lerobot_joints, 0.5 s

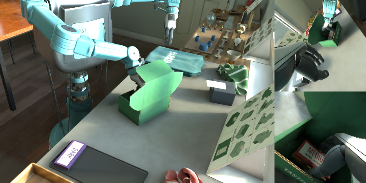R joints 90 11 -108 84 46 -67 93, 561 -14 47, 0 0 -100, 100 -5 0, 64, tips 15 7 125, 21 86 125, 4 86 125. L joints 83 82 -67 123 96 -62 -5, 419 292 224, -1 0 -100, -71 71 0, 26, tips 15 -26 124, 21 -67 125, 4 -68 125. Torso joints 314. Base. Camera 1117 -706 688, -55 63 -55, 72 69 8
{"right_j1.pos": 90.2, "right_j2.pos": 10.6, "right_j3.pos": -108.0, "right_j4.pos": 83.7, "right_j5.pos": 45.8, "right_j6.pos": -67.1, "right_j7.pos": 92.9, "right_grip.pos": 67, "right_thumb_x.pos": 15.3, "right_thumb_y.pos": 7.1, "right_thumb_z.pos": 124.6, "right_index_x.pos": 21.1, "right_index_y.pos": 86.1, "right_index_z.pos": 125.5, "right_middle_x.pos": 4.2, "right_middle_y.pos": 86.3, "right_middle_z.pos": 125.0, "left_j1.pos": 82.7, "left_j2.pos": 82.3, "left_j3.pos": -67.2, "left_j4.pos": 123.4, "left_j5.pos": 96.3, "left_j6.pos": -61.5, "left_j7.pos": -4.6, "left_grip.pos": 27, "left_thumb_x.pos": 14.7, "left_thumb_y.pos": -26.4, "left_thumb_z.pos": 124.2, "left_index_x.pos": 21.0, "left_index_y.pos": -67.3, "left_index_z.pos": 125.3, "left_middle_x.pos": 3.9, "left_middle_y.pos": -67.6, "left_middle_z.pos": 124.8, "t1.pos": 314.4, "forward.pos": 0.0, "left.pos": 0.0, "turn_left.pos": 0.0}

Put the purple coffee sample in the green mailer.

{"right_j1.pos": 96.1, "right_j2.pos": 14.5, "right_j3.pos": -108.9, "right_j4.pos": 99.3, "right_j5.pos": 37.0, "right_j6.pos": -76.1, "right_j7.pos": 103.2, "right_grip.pos": 67, "right_thumb_x.pos": 15.5, "right_thumb_y.pos": 6.8, "right_thumb_z.pos": 124.6, "right_index_x.pos": 21.0, "right_index_y.pos": 86.1, "right_index_z.pos": 125.5, "right_middle_x.pos": 4.3, "right_middle_y.pos": 86.5, "right_middle_z.pos": 125.0, "left_j1.pos": 82.7, "left_j2.pos": 82.3, "left_j3.pos": -67.3, "left_j4.pos": 123.4, "left_j5.pos": 96.3, "left_j6.pos": -61.5, "left_j7.pos": -4.5, "left_grip.pos": 27, "left_thumb_x.pos": 14.9, "left_thumb_y.pos": -26.3, "left_thumb_z.pos": 124.1, "left_index_x.pos": 21.0, "left_index_y.pos": -67.4, "left_index_z.pos": 125.1, "left_middle_x.pos": 3.8, "left_middle_y.pos": -68.5, "left_middle_z.pos": 125.0, "t1.pos": 314.6, "forward.pos": 0.0, "left.pos": 0.0, "turn_left.pos": 0.0}
